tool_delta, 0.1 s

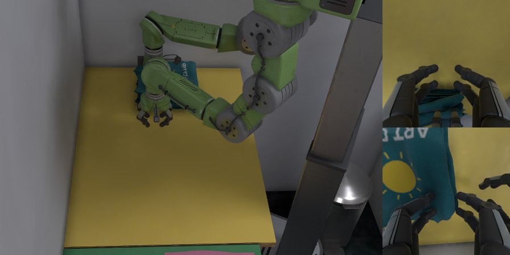R -57 1203 1404, 1 100 -6, 8 -6 -100, 40, tips 19 -28 146, 18 28 147, -18 27 147, -18 -28 147. L -47 1238 1294, -2 97 24, -100 0 -7, 31, tips 19 24 147, 18 -23 146, -18 -24 146, -18 24 147. Base. Camera 1293, 4 70 71, 100 -6 0

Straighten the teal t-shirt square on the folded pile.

R501499506499500500501t500499501i500500500m500500500r500500500 L500500500500500500501t500500500i500500500m500500500r500500500 B500500500
